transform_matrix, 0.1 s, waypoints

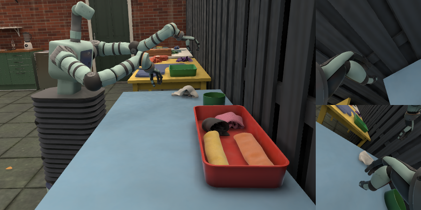R 580 -113 123, 9 15 -98, 51 84 17, 29, tips 13 19 104, 18 60 106, 3 60 106. L 803 141 288, 34 -3 -94, -91 -25 -32, 27, tips 13 -19 105, 18 -59 105, 3 -60 105. Base. Camera 771 -1546 425, -12 95 -29, 99 12 -4
right matrix: -0.853 0.513 0.094 0.580 0.522 0.840 0.147 -0.113 -0.003 0.175 -0.985 0.123; gripper: 0.029; thumb: 0.013 0.019 0.104; index: 0.018 0.060 0.106; middle: 0.003 0.060 0.106
left matrix: 0.221 -0.915 0.338 0.803 -0.969 -0.246 -0.034 0.141 0.114 -0.320 -0.941 0.288; gripper: 0.027; thumb: 0.013 -0.019 0.105; index: 0.018 -0.059 0.105; middle: 0.003 -0.060 0.105
base: 0.000 0.000 0.000

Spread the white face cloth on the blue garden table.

right matrix: -0.849 0.519 0.103 0.580 0.529 0.836 0.148 -0.113 -0.009 0.180 -0.984 0.123; gripper: 0.028; middle: 0.003 0.059 0.106
left matrix: 0.334 -0.892 0.305 0.786 -0.931 -0.363 -0.042 0.149 0.148 -0.270 -0.951 0.252; gripper: 0.028; thumb: 0.013 -0.020 0.105; index: 0.018 -0.058 0.105
